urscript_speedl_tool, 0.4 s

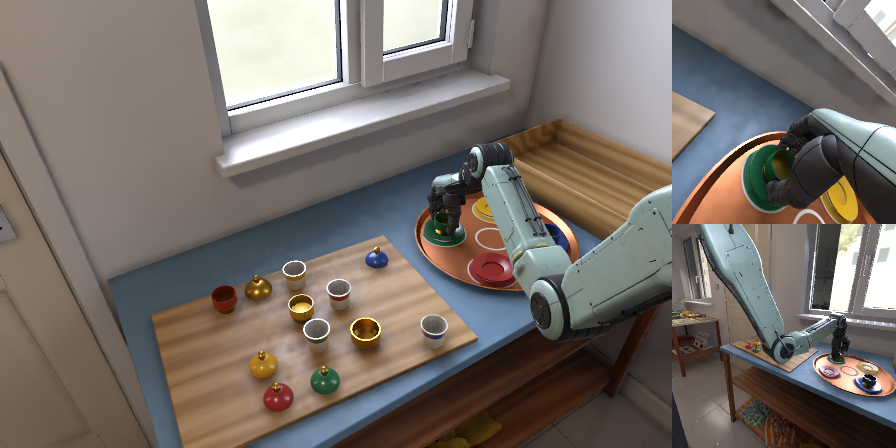R 237 739 981, 0 100 0, -26 0 97, 47, tips 21 22 149, 31 88 151, 8 88 151, -13 51 67. Base. Camera 1543, -3 60 80, 100 4 0

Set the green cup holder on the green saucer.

speedl(in_tool([0.001, -0.001, -0.017, 0.00, 0.00, 0.00]), a=5)
rq_move(139)
set_thumb([-0.001, -0.012, 0.001])
set_index([-0.001, 0.010, 0.000])
set_middle([0.000, 0.010, -0.001])
set_ring([0.000, 0.000, 0.000])
set_base([0.000, 0.000, 0.000])
